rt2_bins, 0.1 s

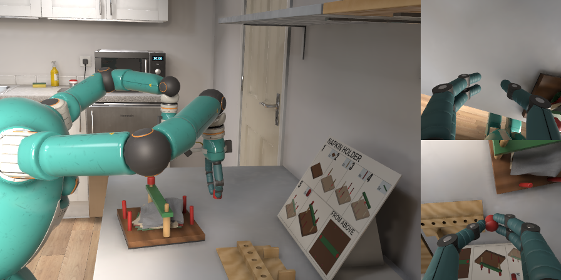R 549 -174 157, 10 5 -99, 2 100 5, 12, tips 0 -16 144, 12 12 146, -12 15 146. L 471 290 144, -1 0 -100, 26 -97 0, 34, tips 0 26 146, 12 -25 147, -12 -25 146. Base. Camera 295 -1336 559, 19 96 -22, 98 -19 3

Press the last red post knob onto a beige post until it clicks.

0 116 131 131 128 128 128 255 128 124 131 128 131 130 128 131 130 128 128 128 128 128 128 186 128 128 128 128 128 128 128 128 128 128 128 128
